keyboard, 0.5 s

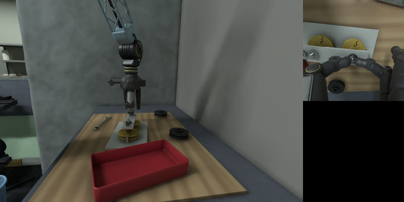R -89 196 657, 0 100 0, -7 0 100, 8, tips 0 -18 158, 30 102 173, 0 13 161, -30 99 175. Camera 299, 1 21 98, 100 -2 0

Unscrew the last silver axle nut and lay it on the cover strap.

> s1 q52 x8 index 0 -4 1 ring 0 -4 2
